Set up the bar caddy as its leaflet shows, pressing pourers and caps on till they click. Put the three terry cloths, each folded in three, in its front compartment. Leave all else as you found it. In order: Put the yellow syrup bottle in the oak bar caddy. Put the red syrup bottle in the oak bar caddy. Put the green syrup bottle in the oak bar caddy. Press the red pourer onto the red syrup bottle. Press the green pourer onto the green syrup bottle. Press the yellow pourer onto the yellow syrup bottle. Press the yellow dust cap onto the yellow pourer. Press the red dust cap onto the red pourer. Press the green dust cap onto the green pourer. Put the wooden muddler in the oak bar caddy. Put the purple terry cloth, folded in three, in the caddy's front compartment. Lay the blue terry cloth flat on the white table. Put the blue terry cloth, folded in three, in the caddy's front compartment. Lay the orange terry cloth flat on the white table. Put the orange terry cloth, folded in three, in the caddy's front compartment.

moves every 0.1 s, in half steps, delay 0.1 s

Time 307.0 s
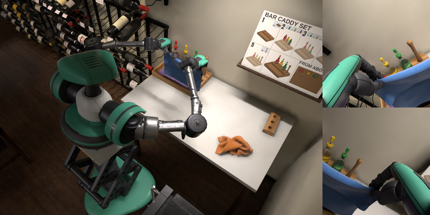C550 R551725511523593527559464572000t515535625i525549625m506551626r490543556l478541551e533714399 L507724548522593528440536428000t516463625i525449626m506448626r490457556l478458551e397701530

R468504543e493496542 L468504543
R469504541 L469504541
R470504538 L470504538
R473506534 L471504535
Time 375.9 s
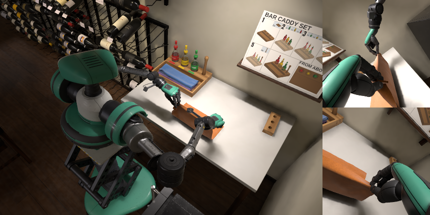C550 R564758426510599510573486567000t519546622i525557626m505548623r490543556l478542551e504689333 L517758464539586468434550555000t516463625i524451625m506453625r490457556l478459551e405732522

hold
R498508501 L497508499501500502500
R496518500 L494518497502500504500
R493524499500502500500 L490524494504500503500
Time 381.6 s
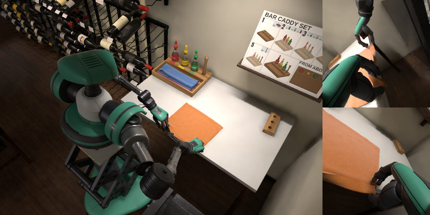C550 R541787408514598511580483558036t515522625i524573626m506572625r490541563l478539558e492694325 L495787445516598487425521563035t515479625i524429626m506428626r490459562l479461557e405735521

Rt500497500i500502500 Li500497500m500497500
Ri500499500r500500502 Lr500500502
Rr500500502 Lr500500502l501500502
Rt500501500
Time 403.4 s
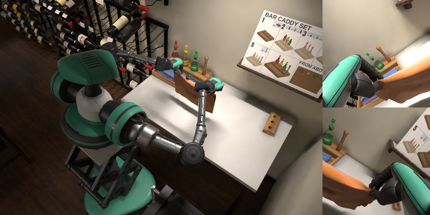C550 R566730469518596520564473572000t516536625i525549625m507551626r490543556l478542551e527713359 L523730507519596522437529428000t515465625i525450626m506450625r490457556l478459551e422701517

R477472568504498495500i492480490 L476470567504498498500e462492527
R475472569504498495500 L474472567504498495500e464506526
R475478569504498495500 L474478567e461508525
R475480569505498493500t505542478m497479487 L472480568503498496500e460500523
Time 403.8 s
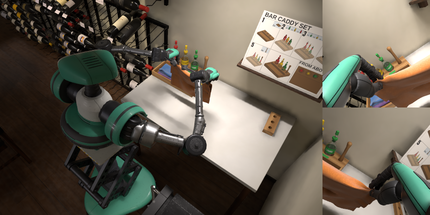C550 R562724484520595523562469572000t516536625i525549625m507551626r490543556l478542551e531720375 L518724521521595525439532428000t515465625i525450626m506449625r490457556l478459551e414699523

R473486566505498493500 L472486567505498497500e459498521
R472494564504498495500 L472492564504498498500
R473494561t505542477i492479489 L473492561503498496500
R474498559502498499500 L472498559
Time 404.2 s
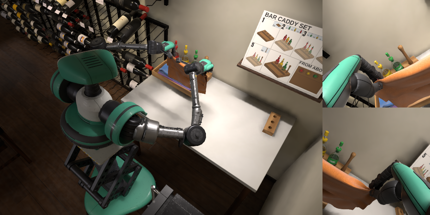C550 R557721498523594527560465572000t516536625i525549625m507551626r490543556l478542551e532723390 L512721535522594527440535428000t515465625i525450626m506449625r490457556l478459551e406699527

R474498559 L473500557
R473500557502500499500 L474500554
R474502554 L473500552502500499500e465500511
R475502551501500497500 L475502551
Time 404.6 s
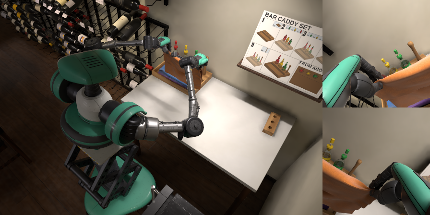C550 R551721510523593527560464572000t516536625i524549625m506551626r490543556l478542551e531724402 L507721547523593528441536428000t515465625i525450626m506449625r490457556l478459551e398701530

R476502549 L474502550
R477502546502500499500 L475504547
R477504543 L476502544
R477504543502500499500 L476504542
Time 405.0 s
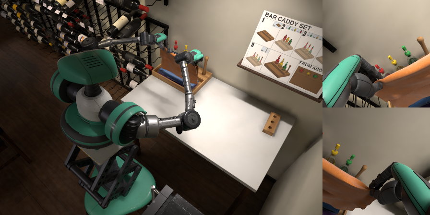C550 R546722520523593528559464572000t516536625i524549625m506551626r490543556l478542551e528724412 L501722558523593528441536428000t515465625i525450626m506449625r490457556l478459551e391702532

R478506541 L478504541502500499500
R478506536 L481506537
R482506530 L481506532e481498503
R490502519 L487504518
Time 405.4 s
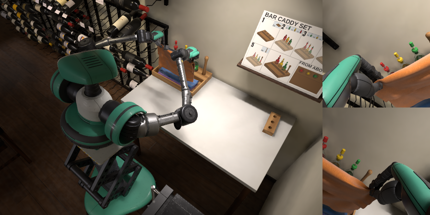C550 R542724529524593528559463572000t516536625i524549625m506551626r490543556l478542551e525724420 L497723566523593529441537428000t515465625i525450626m506449625r490457556l478459551e387703533

hold
hold
hold
hold
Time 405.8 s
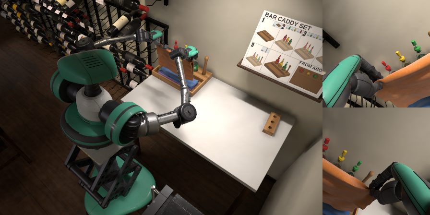C550 R541724530524593528559463572000t516536625i524549625m506551626r490543556l478542551e524724423 L496724568523593529441537428000t515465625i525450626m506449625r490457556l478459551e385703533

hold
hold
hold
hold
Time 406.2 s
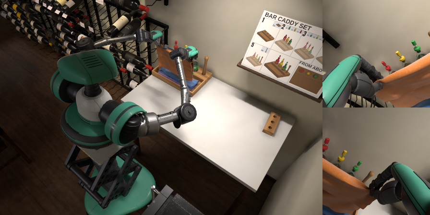C550 R541724530524593528559463572000t516536625i524549625m506551626r490543556l478542551e524724422 L496724568523593529441537428000t515465625i525450626m506449625r490457556l478459551e385703533

hold
hold
hold
hold
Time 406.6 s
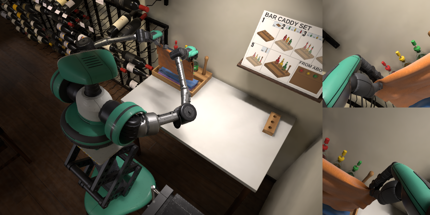C550 R541724530524593528559463572000t516536625i524549625m506551626r490543556l478542551e524724422 L496724568523593529441537428000t515465625i525450626m506449625r490457556l478459551e385703533

R499508494 L499506498
R500516491 L497516495
R500522491 L497524495
R501526493502500499500e505508484 L496524497
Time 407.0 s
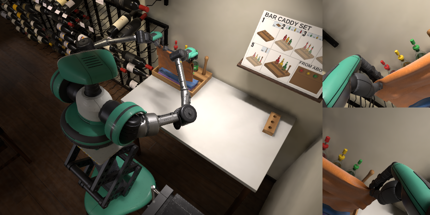C550 R541726529524593529559463572000t516536625i524549625m506551626r490543556l478542551e525725421 L495726567523593529441537428000t515465625i525450626m506449625r490457556l478459551e384704533

R501528497 L498528501
R504530503 L502530504
R506530508 L506530508
R508530512 L510528511
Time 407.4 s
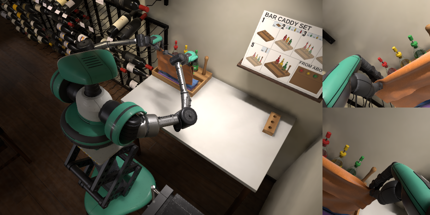C550 R541732529524593529559462571000t516536625i524549625m506551626r490543556l478542551e525727419 L496732567523593529441537428000t515465625i525450626m506449625r490457556l478459551e384706534

R513526516 L514528518
R520524521 L518524522501500497500
R521524523 L519524524
R519526524 L519526524
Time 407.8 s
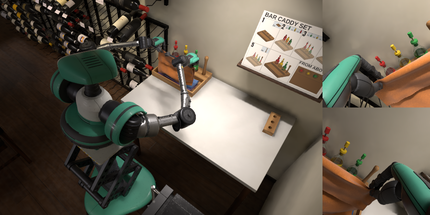C550 R545738533524593529559462571000t516536625i524549625m506551626r490543556l478542551e524729420 L499738571524593529441538428000t515465625i525450626m506449625r490457556l478459551e387709533

R519526524 L519526524500500500500
R518526522 L519526524
R520526521 L518526522e522504495
R518528522 L517526520e522504495
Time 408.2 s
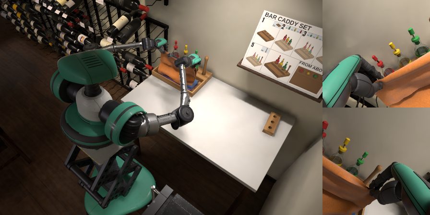C550 R549744538524593529559463572000t516536625i524549625m506551626r490543556l478542551e522729424 L503744576524593528441537428000t515465625i525450626m506449625r490457556l478459551e391711532

R517526520 L517526520e521506493
R517524520 L517526520
R517522520 L516524521
R517522520 L517524520
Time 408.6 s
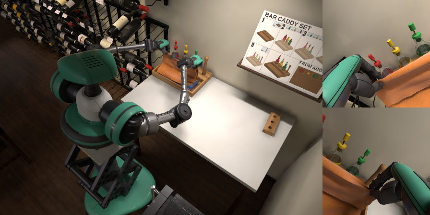C550 R553750543524593529559463572000t516536625i524549625m506551626r490543556l478542551e519730427 L507750581524593528441537428000t515465625i525450626m506449625r490457556l478459551e396712531

R516522519 L516522521
R515520517 L515520517
R513518516 L513518516
R512516514 L513518516
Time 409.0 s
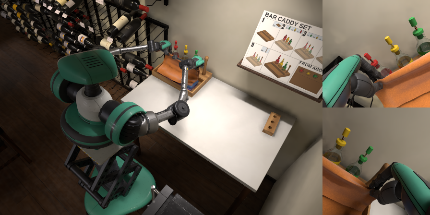C550 R556754547524593529559463572000t516536625i524549625m506551626r490543556l478542551e517729432 L510754585524593528441537428000t515465625i525450626m506449625r490457556l478459551e402714529

R512516514 L512516514
R511512512 L508512512
R505506506 L505506506
hold
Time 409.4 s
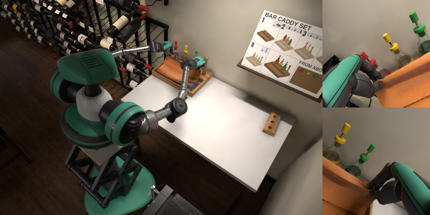C550 R559758550524593529559463572000t516536625i524549625m506551626r490543556l478542551e514728435 L513758588524593529441537428000t515465625i525450626m506449625r490457556l478459551e406716526

hold
hold
hold
R500500500
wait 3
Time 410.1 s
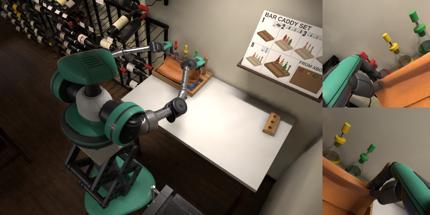C550 R558758550524593529559462572000t516536625i524549625m506551626r490543556l478542551e514728436 L513758588524593529441538429000t515465625i525450626m506449625r490457556l478459551e407716526

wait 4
R500492500 L500492500
R501486497 L499486498
R501480497 L499480498
R500478496 L498478496
R498476496 L498476496
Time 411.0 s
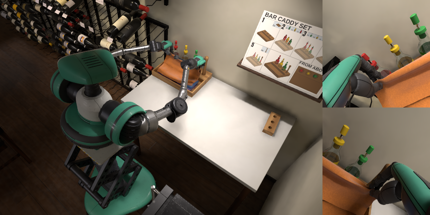C550 R559756550524593529559462572000t516536625i524549625m506551626r490543556l478542551e514728435 L513756588524593529441538429000t515465625i525450626m506449625r490457556l478459551e406715527

R498476496 L496476497
R497476495 L495474496
R497476495 L495474496
R495474496e509488495 L495474496
